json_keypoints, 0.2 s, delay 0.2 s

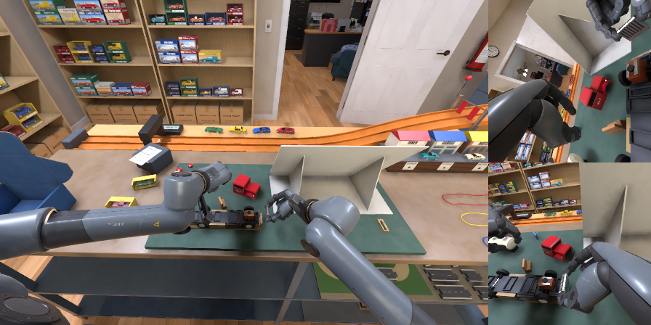R 510 59 103, -15 65 -74, 99 10 -11, 15, tips 17 24 124, 25 68 125, 6 44 68, -13 41 60. L 548 245 132, 43 31 -85, -83 49 -24, 11, tips 17 -27 124, 25 -65 125, 6 -44 75, -13 -40 67. Base. Camera 131 25 617, 73 22 -65, 29 -96 0
{"right": {"points": [528.1, -18.8, 192.0, 492.9, 57.5, 104.6, 528.0, 61.1, 100.7], "thumb": [16.6, 23.9, 123.5], "index": [25.4, 67.6, 125.0], "middle": [5.6, 44.1, 67.9], "ring": [-13.3, 41.4, 60.4]}, "left": {"points": [496.1, 207.4, 233.9, 534.9, 252.6, 128.6, 561.0, 237.1, 136.2], "thumb": [16.8, -26.9, 124.0], "index": [25.2, -65.4, 125.0], "middle": [5.6, -43.9, 74.9], "ring": [-13.1, -40.5, 66.9]}, "base": [0.0, 0.0, 0.000]}

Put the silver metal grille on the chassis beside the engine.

{"right": {"points": [538.9, 17.1, 177.6, 511.3, 94.3, 89.4, 531.8, 96.4, 87.2], "thumb": [17.6, 29.3, 122.7], "index": [25.5, 62.4, 123.9], "middle": [5.6, 44.1, 67.8], "ring": [-13.2, 41.5, 60.4]}, "left": {"points": [496.2, 207.3, 233.9, 535.3, 252.2, 128.6, 560.9, 237.1, 136.1], "thumb": [16.8, -27.0, 124.0], "index": [25.0, -65.1, 125.2], "middle": [5.6, -43.9, 75.0], "ring": [-13.1, -40.4, 67.0]}}
